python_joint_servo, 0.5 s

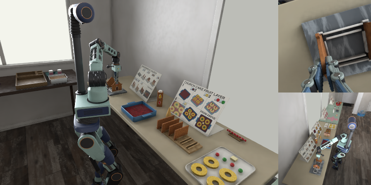R joints -88 57 -36 68 -147 -65 -145, 250 584 125, 0 -1 -100, -28 96 -1, 8. Torso joints 384. Base. Camera -17 -1134 731, 27 88 -38, 96 -27 3
arm.servo_j([-1.540, 1.001, -0.623, 1.184, -2.574, -1.131, -2.523])
arm.gripper.move(0.008)
torso.move(0.384)
base.move(0.000, 0.000, 0.000)

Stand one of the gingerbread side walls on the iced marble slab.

arm.servo_j([-1.538, 1.003, -0.621, 1.184, -2.573, -1.131, -2.525])
arm.gripper.move(0.024)
